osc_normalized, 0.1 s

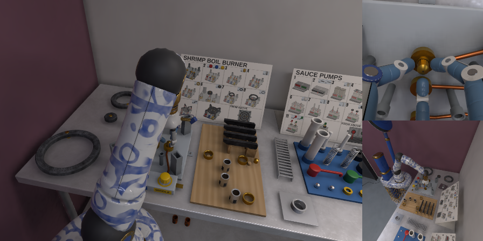R 501 -33 59, 0 -1 -100, -90 44 0, 25, tips 0 -21 147, 18 10 147, -18 10 146. Base. Camera -159 -168 701, 77 11 -62, 18 -98 6

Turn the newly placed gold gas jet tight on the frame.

[-0.003, 0.001, -0.013, -0.001, 0.001, 0.292, 0.64, 0.000, 0.000, 0.000, 0.000, 0.000, 0.000, 0.000, 0.000, 0.000, 0.000, 0.000, 0.000]
